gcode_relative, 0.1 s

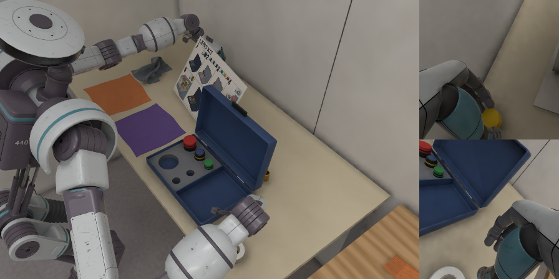R 413 -595 137, -1 1 -100, 90 43 0, 40, tips 21 28 153, 30 88 154, 6 88 155. L 978 263 36, 2 -2 -100, -64 77 -3, 36, tips 22 -28 153, 30 -84 154, 6 -85 155. Base. Camera -156 -1047 1263, 46 53 -72, 77 -64 2

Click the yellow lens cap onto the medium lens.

T1 G91 G1 X0.0 Y0.0 Z0.0 A0.0 B0.0 C0.0 S39.7
T2 G91 G1 X-0.3 Y-0.2 Z2.4 A0.0 B0.0 C0.0 S21.1
